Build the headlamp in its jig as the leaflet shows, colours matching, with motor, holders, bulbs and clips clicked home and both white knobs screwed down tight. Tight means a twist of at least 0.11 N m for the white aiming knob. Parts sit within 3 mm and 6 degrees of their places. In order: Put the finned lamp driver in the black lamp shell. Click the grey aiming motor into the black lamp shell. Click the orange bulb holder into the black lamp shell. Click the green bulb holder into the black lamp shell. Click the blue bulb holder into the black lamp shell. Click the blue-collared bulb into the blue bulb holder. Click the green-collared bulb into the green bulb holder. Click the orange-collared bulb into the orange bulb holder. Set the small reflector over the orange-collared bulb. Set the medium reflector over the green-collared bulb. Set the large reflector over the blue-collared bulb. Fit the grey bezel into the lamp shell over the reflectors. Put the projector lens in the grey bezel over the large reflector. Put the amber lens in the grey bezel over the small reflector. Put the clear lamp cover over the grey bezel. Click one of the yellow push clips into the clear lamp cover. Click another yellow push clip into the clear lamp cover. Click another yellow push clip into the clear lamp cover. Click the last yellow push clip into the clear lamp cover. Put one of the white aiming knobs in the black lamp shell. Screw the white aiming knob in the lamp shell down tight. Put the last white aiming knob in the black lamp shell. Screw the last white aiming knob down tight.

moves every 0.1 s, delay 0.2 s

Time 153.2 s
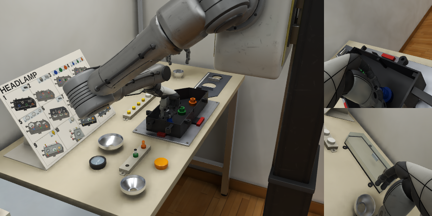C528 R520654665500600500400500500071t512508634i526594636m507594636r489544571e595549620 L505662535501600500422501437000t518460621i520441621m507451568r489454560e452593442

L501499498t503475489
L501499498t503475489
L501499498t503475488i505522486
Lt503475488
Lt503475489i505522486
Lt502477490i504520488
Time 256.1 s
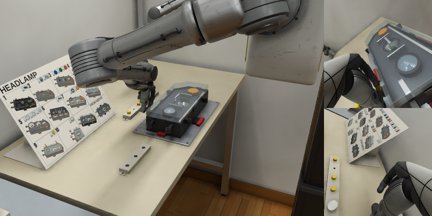C528 R470639612500600500410500456014t516530622i518571624m507547580r489543571e568547611 L484657540500600501457501410001t518462620i519437622m507451568r489453561e458572438

L501510497t503475490
L501507497t503475490
L501504497t503475491
L501501497t503475490
L501499497t503475490
Lt503475490
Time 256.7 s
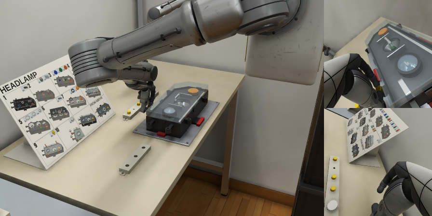C528 R470640612500600500410500456014t516530622i518571624m507547580r489543571e567547610 L484656540500600500457500410001t518462621i519437622m507451568r489453560e458572438

Lt503475489
Lt503475489
Lt503475489i505523487
Lt502477491i504521489
Lt501483493i503516492
L501500498t501488496i502511495
L501499498t500492498i501508497
L501498498t500494499i501506498
L501496498t500495499i501505498
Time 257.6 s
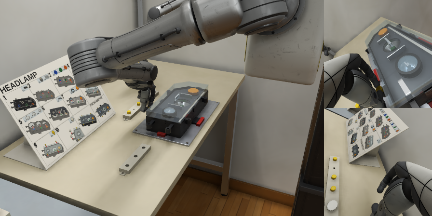C528 R470639612500600500410500456014t516530622i518571624m507547580r489543571e568547611 L484656540500600500457500410001t518461622i519437623m507451568r489453560e458571438

L501495498t500496499i501504498m500500501r500500501
Lt500497499i501503499m500501502r500501502
Lt500498499m500501504r500502503
L501499498i500501500m500501504r500502504
Lt500499500m500500504
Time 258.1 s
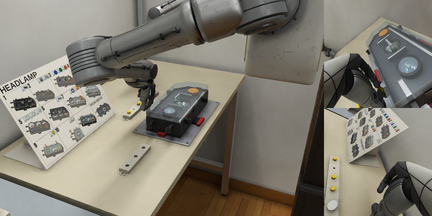C528 R470639612500600500410500456014t516530622i518571624m507547580r489543571e568547611 L484655540500600500457500410000t518461622i519437623m507452569r489453561e458571438

R501499497 Lm500500502
R501503490 L501500498t499500500i500501500m500500499r500500499
R502507482 L501501498i501500500m500500498r500499498
R502513471 Lt500501500i500499500m500500498
R503517462 L501501498t500502500
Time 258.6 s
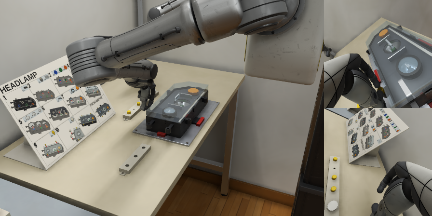C528 R470640610500600500410500456014t516530622i518571624m507547580r489543571e568547611 L484655540500600500457500410000t518461622i519437623m507453572r489455564e458571437

R504521455e488503496 Li500498500
R504523451e487507495 L500499498t499504500i499496500
R504522452e493518495 L500493498t499507500i499492500m500500503r500501502
R505520457 L500486499500499500500t499502500i499497500m500500504r500501504
R504515467 L499478498500496500500t499503500i499497500m500500505r500501505
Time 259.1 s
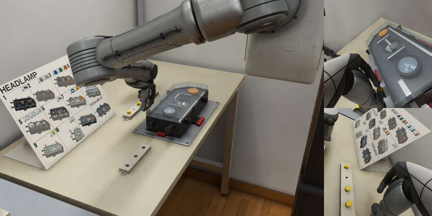C528 R471649592500600500410500456014t516530622i518571624m507547580r489543571e565548609 L484655540500600500457500410003t517463622i519434623m507453571r489455563e458571438

R503510477 L498474495500492500500t500503500m500500505r500501505
R502504488 L492475487500487500500m500500504r500501504
R501501494 L487478480500485500500m500500503
L483484476500484500500t500501500i500499500
L482489476500485500500r500500501
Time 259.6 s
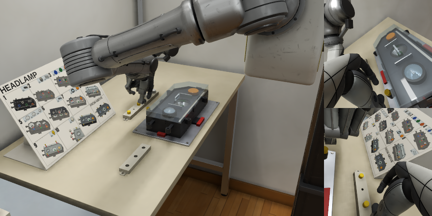C528 R473657578500600500410500456014t516530622i518571624m507547580r489543571e567559608 L482644537500600500470500404012t516470622i518429623m507453578r489457570e455570428

L485493480500487500500
L490495485500491500500
L496497492m500500501
hold
L500499499500499500500
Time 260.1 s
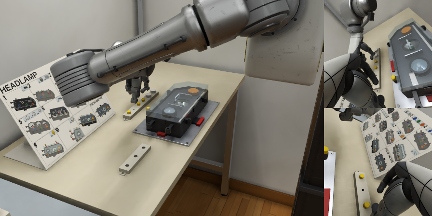C528 R473657578500600500410500456014t516530622i518571624m507547580r489543571e567559608 L475639528500600500491500400014t516470622i518428623m507453579r489457571e455573417

hold
L501499499500500500500
hold
hold
R501507499
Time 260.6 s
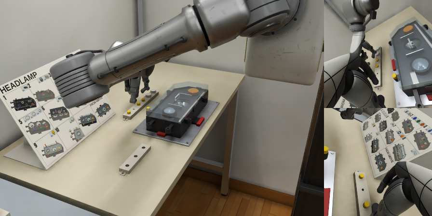C528 R473657578500600500410500456014t516530622i518571624m507547580r489543571e567559608 L474639527500600500492500400014t516470622i518428623m507453580r489457571e455573417

R501515499
R501522498
R500522498t500501500i500498500
R501520498t501505500i500495500
R501515499
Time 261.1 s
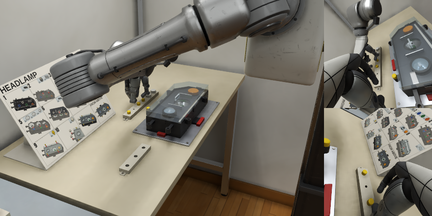C528 R473665578500600500410500456013t516530622i518571624m507547580r489543571e565564606 L474639527500600500492500400014t516470622i518428623m507453580r489457571e455573417

R501508498t501505500i501495500
Rt501504500i501495500
Rt501504500i501495500
Rt501504500i500498500
Rt500502499i500497498
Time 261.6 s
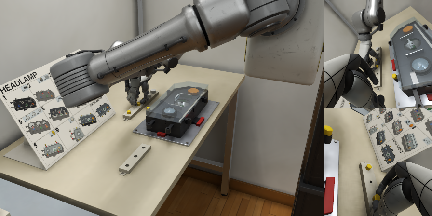C528 R473669578500600500410500456004t517536622i519564624m507547580r489543571e565567604 L474639527500600500492500400014t516470622i518428623m507453580r489457571e455573417

Rt500504498i500494497m500500497r500501497
Rt500505498i501494497r500500497
Ri501494498m500500496r500500497
Rt500506499m500500497r500500497
Rt500506499m500500497r500500497
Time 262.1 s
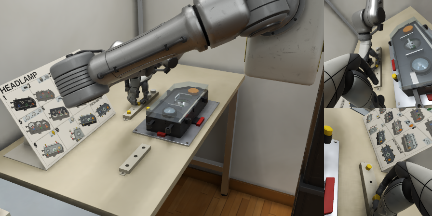C528 R473669578500600500410500456003t517537622i519563624m507547577r489544568e565567604 L474639527500600500492500400014t516470622i518428623m507453580r489457571e455573417

R501497499t500506498m500500497r500501497
R501492499
R501485499500499500500t500505498m500500497r500501497
R502479499500497500500
R504475499500493500500t500505498m500500497r500501497
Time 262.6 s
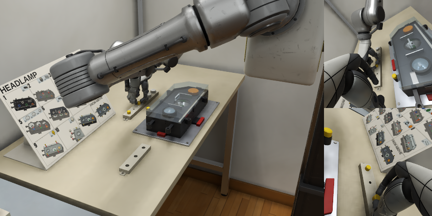C528 R473667578500600500410500456002t517537622i519563624m507547572r489545564e565565605 L474639527500600500492500400014t516470622i518428623m507453580r489457571e455573417

R512472500500488500500
R521472503501484499500t500505498m500501498r500501498e492454508
R529475504501481499500e507470508
R535480502500480499500e520488508
R538483503499480499500e528497508
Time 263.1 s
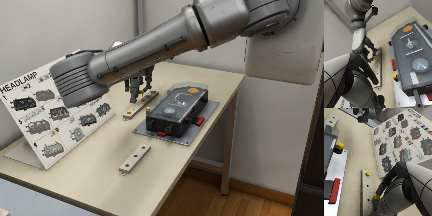C528 R480654580499600501422500437003t517537622i519563624m507548569r489546560e565547610 L474639527500600500492500400014t516470622i518428623m507453580r489457571e455573417

R538487504499480499500e526502506
R538490505499480499500e525502505
R536492505499481499500e520501503 Le499497503
R530494503499485499500 L500500498
R522495502500489499500t500505499m500501499r500501500
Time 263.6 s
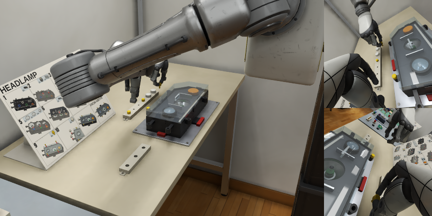C528 R499648583499600501448500415003t517537622i519563624m507548569r489546560e579545613 L474639527500600500492500400014t516470622i518428623m507453580r489457571e455573417

R513498501500494498500
hold
hold
hold
Rt500505498
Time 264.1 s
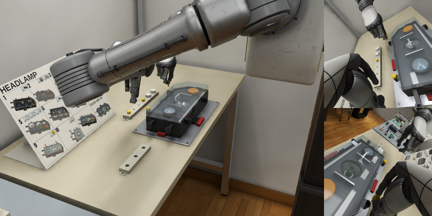C528 R505647584500600500457500410003t517537622i519563624m507549568r489547560e582544614 L474639527500600500492500400014t516470622i518428623m507453580r489457571e455572417

Rt500505498
R501504498t500505498
R501509498t500505498
R501511498t500505499
R501510499t499505499
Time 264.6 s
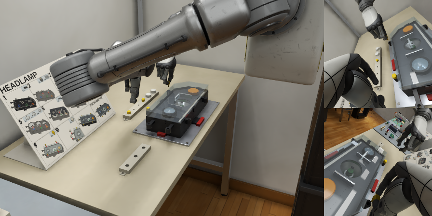C528 R505649584500600500457500410003t517537622i519563624m507549568r489547560e582545614 L474639527500600500492500400014t516470622i518428623m507453580r489457571e455572417

R501508499t499505499
R501506499t499505498
Rt500506498
Rt499506498
Rt499505498
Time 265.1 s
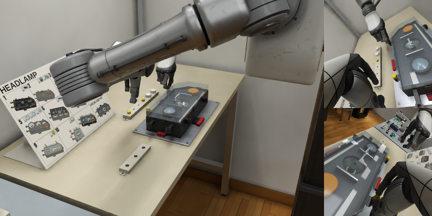C528 R505654584500600500457500410004t517537622i519563624m507549568r489547560e581549613 L474639527500600500492500400014t516470622i518428623m507453580r489457571e455572417

Rt499505498
Rt499505498
Rt499505499
Rt499505499
Rt499505499
Rt499506498
Rt499506498
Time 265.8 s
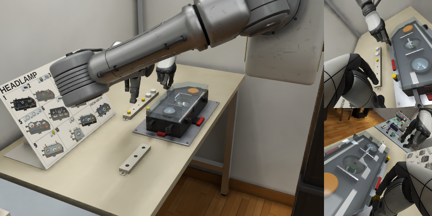C528 R505653584500600500457500410004t517537622i519563624m507549568r489547560e581549613 L474639527500600500492500400014t516470622i518428623m507453580r489457571e455572417

Rt499506498
Rt499505498
R501501499t500511496i502489494m500499502r500499502
R501505499t501520492i504481489
R500508499t502525489i505477485m500500501
R500509499t502524490m500500499r500500499
R500508499t501524490i505477486
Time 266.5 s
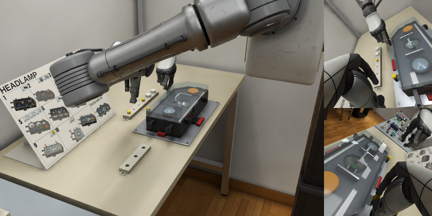C528 R505656584500600500457500410001t518538621i519562623m507548569r489546562e580550613 L474639527500600500492500400014t516470622i518428623m507453580r489457571e455572417

R501510499t502524490m500500499
R501511499t502524490
Rt503524490
R501509500500499500500t503525491
Rt503525491
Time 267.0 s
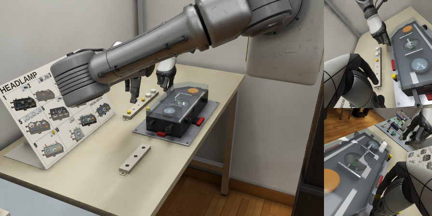C528 R505657584500600500457500410002t518537620i519562622m507548568r489546560e580552612 L474639527500600500492500400014t516470622i518428623m507453580r489457571e455572417

R501507500t503525491
R501504500t503525491
R501502500t503525491
R501499500t503525490e497498500
R501498499t503524490
Rt503524490
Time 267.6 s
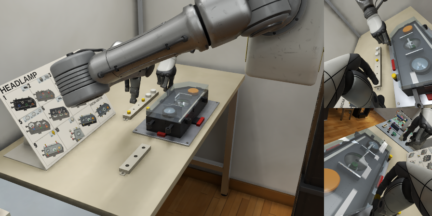C528 R505657584500600500458500409002t518538621i519562622m507548568r489546560e580552612 L474639527500600500492500400014t516470622i518428623m507453580r489457571e455572417

R500499499t502524490i505477486
Rt502524490
Rt502524490
Rt502519493i504481490m500500499r500501499
Rt501514495i503486493
R500498499t501509497i502490496
R500497499t500507498i501493497
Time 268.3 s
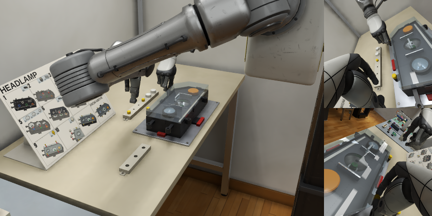C528 R505656584500600500458500409002t518538621i519562623m507548567r489547560e580550613 L474639527500600500492500400014t516470622i518428623m507453580r489457571e455572417

R500496499t500505499i500494497
R500494499t500504499i500495498m500500501r500499501
R500494499t500503499i500496498m500500502r500499502
Rt500502499m500500503r500499503
Rt500501500i500498499m500499504r500499503
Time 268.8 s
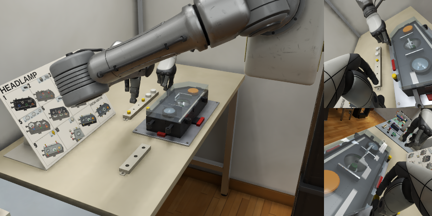C528 R504655584500600500458500409001t518538622i519562623m507548568r489546560e580549613 L474639527500600500492500400014t516470622i518428623m507453580r489457571e455572417

Ri500499500m500499504r500499504
Rt499500500m500499504
Rm500500503r500499503
Rm500500503
Rr500499502
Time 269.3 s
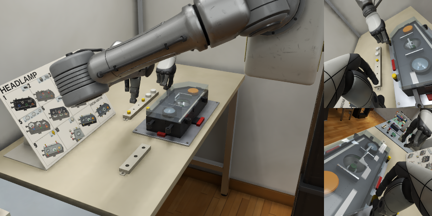C528 R505654584500600500458500409000t518538622i519562623m507547574r489544566e580549613 L474639527500600500492500400014t516470622i518428623m507453580r489457571e455572417

Ri500499500m500500502
hold
Rr500500501
Ri500500499
R502500499i500500499m500500501
Rt500498500i500502500m500500502r500500501
R501501499t499495500i499506501m499500502r500500502
Rt499493500i499508501m499500502r500500503
R500500498t499494500i499507500m500500502
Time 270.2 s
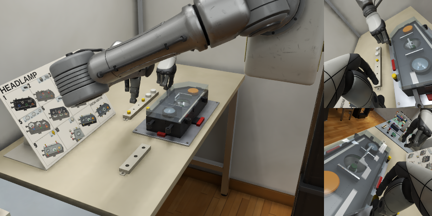C528 R505655584500600500458500409002t517537622i519564623m507547578r489544569e581549613 L474639527500600500492500400014t516470622i518428623m507453580r489457571e455572417

hold
R500497498
R501491498
R500484499500501500500t500499500
R496482500500504500500
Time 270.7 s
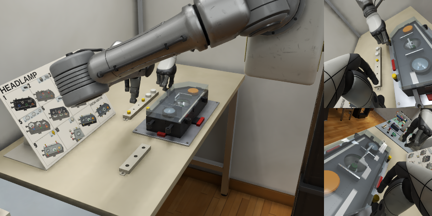C528 R505655584500600500458500409013t516530622i518572623m507547580r489544571e581549613 L474639527500600500492500400014t516470622i518428623m507453580r489457571e455572417

R490484500500508500500
R483492500500512500500
R477501501500516500500e485500498
R474507502500518500500e482501497
R473508502501519500500
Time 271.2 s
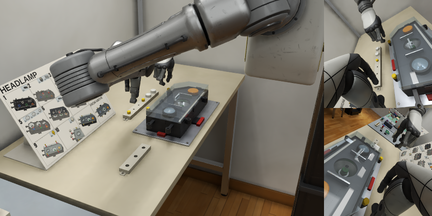C528 R500649585500600500446500416014t516530622i518572623m507547580r489544571e579546613 L474639527500600500492500400014t516470622i518428623m507453580r489457571e455572417

R474508502501518501500
R475509501501518501500
R475509502501519501500
R475508502501518501500
R478506501500515501500e486511494
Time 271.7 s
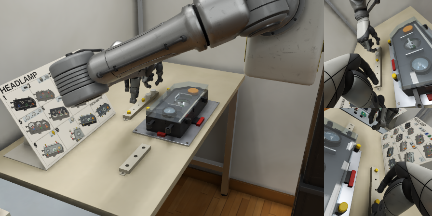C528 R486654587501600500422501438014t516530622i518572623m507547580r489544571e569545611 L474639527500600500492500400014t516470622i518428623m507453580r489457571e455572417

R484505500500512501500
R492503500501507501500
R498501499501503502500
hold
R501499498
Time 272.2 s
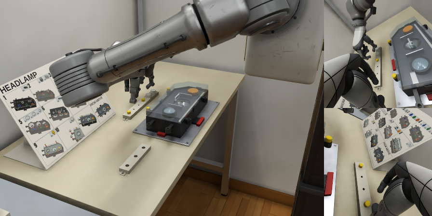C528 R477657588501600500411501455014t516530622i518572623m507547580r489544571e567550610 L474639527500600500492500400014t516470622i518428623m507453580r489457571e455572417

hold
hold
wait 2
R500499497
hold
hold
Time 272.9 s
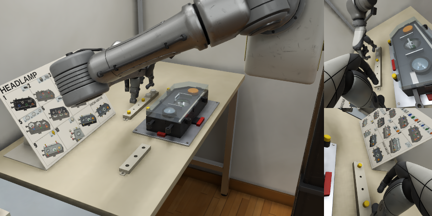C528 R477657588500600500410500456014t516530622i518572623m507547580r489544571e567551610 L474639527500600500492500400014t516470622i518428623m507453580r489457571e455572417

hold
R501506498
R502514498
R502522497
R501524498t500501500i500499500
R501521498t501504500i501496500
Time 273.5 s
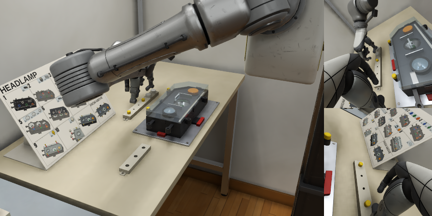C528 R477661588500600500410500456014t516529622i518572623m507547580r489544571e566555608 L474639527500600500492500400014t516470622i518428623m507453580r489457571e455572417

R500514498
R501507498t500504500i500496500
Rt501504500i500496500
Rt501504500i500496500
Rt501504500i501496500
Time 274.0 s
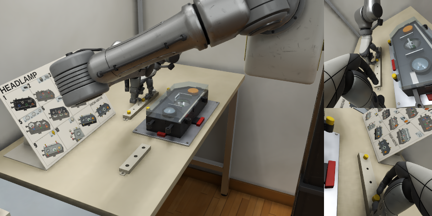C528 R477669588500600500410500456007t517534622i518567623m507547580r489544571e563559606 L474639527500600500492500400014t516470622i518428623m507453580r489457571e455572417

Rt501504500i501496500
Rt500501499i500498499
Rt500504498i500496497m500500497r500500497
Rt500505498i500495497
Ri501495498m500500496r500500497
Rt500505499m500500497r500500497
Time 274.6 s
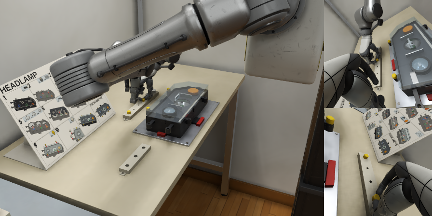C528 R477669588500600500410500456003t517537622i519564623m507547578r489544570e563559606 L474639527500600500492500400014t516470622i518428623m507453580r489457571e455572417

Rt500505499m500500497r500500497
Rm500500497r500500497
Rt500506498m500500497r500501497
hold
Rt500505498m500500497r500501497
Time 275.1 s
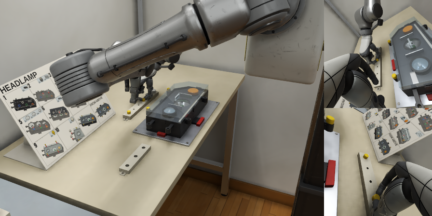C528 R477669588500600500410500456002t517537622i519564623m507547573r489544565e563559606 L474639527500600500492500400014t516470622i518428623m507453580r489457571e455572417

hold
Rm500501497r500501498
hold
R502495497
R502488497
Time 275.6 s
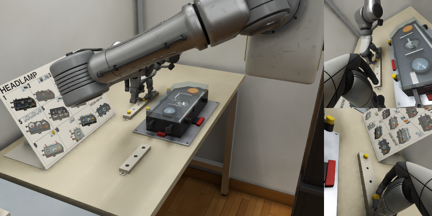C528 R477669588500600500410500456002t518537622i519564623m507547569r489545561e563559606 L474639527500600500492500400014t516470622i518428623m507453580r489457571e455572417

R502480497500499500500
R503476496500497500500
R509471495500495499500
R518466491500492499500e501460508
R528461488500490500500e508457509
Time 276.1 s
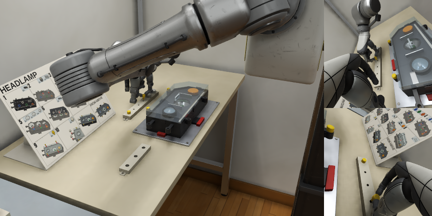C528 R478662587499600500412500453002t518537622i519564623m507548568r489546561e565551609 L474639527500600500492500400014t516470622i518428623m507453580r489457571e455572417

R537461485500488500500e518460509
R543464483500487499500
R547469481500487499500
R548472481499487499500
R550477481499487499500
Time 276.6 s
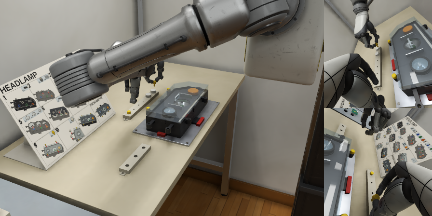C528 R494643583499600501422500437002t518537622i519564623m507548568r489546561e578532614 L474639527500600500492500400014t516470622i518428623m507453580r489457571e455572417

R552483480499486499500
R553489480500486499500e530487500
R553497480500487498500
R552507481500487498500
R548517482499487499500
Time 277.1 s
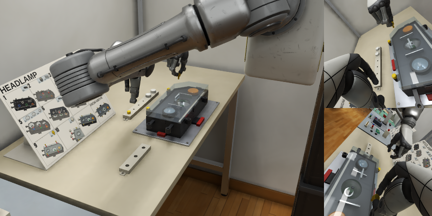C528 R518635575499600501437499422002t518537622i519564623m507548568r489546561e594525615 L474639527500600500492500400014t516470622i518428623m507453580r489457571e455572417

R540524485499488499500
R530525489500491499500
R519521492500493499500
R511513495
R505505497500498500500
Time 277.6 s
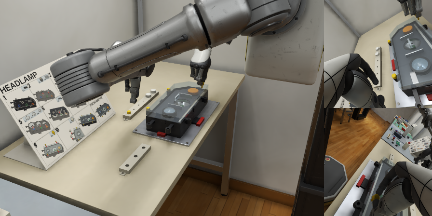C528 R541644568500600500455500410002t518537622i519564623m507548568r489546561e601528615 L474639527500600500492500400014t516470622i518428623m507453580r489457571e455572417

hold
R500499498
hold
R500502498
R500508498
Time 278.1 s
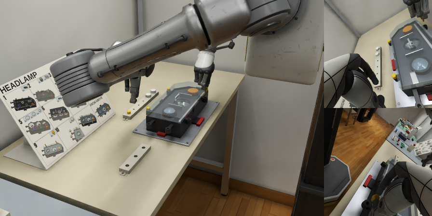C528 R542647567500600500458500409002t518537622i519564623m507548568r489546561e601529615 L474639527500600500492500400014t516470622i518428623m507453580r489457571e455572417

R500512498e490507501
R500511498
R500509499
R501508498
R500505498
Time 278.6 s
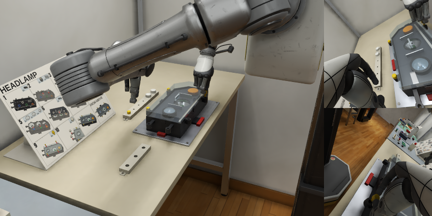C528 R542652567500600500458500409002t518537622i519564623m507548568r489546561e598532615 L474639527500600500492500400014t516470622i518428623m507453580r489457571e455572417

hold
hold
hold
R500503499499500500500t501511496i501490496m500500501r500500501
R501507499497500501500t502520492i503482491
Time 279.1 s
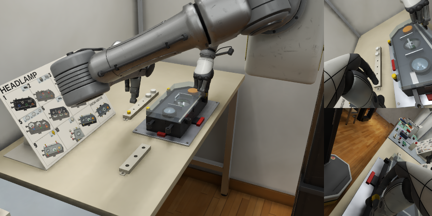C528 R542654567500600500458500409002t518537622i519564623m507548568r489546561e597533615 L474639527500600500492500400014t516470622i518428623m507453580r489457571e455572417

R500510499497500502500t503525489i505478487
R500510499497500502500t503524489m500501499r500500499
R501510499496500502500t503524489i500477486
R500512499496499501500t502524490r500501499
R500511499t502524491
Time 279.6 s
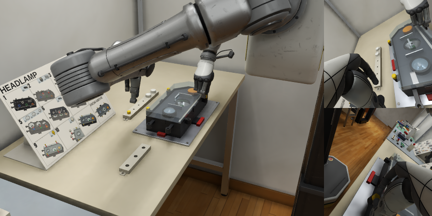C528 R542656567497600495457494410001t518539620i519563622m507549568r489546561e599538615 L474639527500600500492500400014t516470622i518428623m507453580r489457571e455572417

Rt502524492
Rt502524491
Rt502524491
R501507499502499499500t502524491
R501504499504499498500t502524491e484495501
R500501499504499498500t502524491e482492501
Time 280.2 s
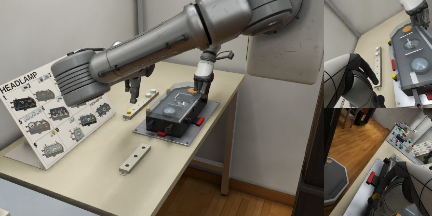C528 R542657567497600494457493410002t518538620i520563622m507549568r489547561e600539615 L474639527500600500492500400014t516470622i518428623m507453580r489457571e455572417

R500499498504499498500t502524490
R500499498t502525490
Rt502524489
Rt503525489
Rt503525489
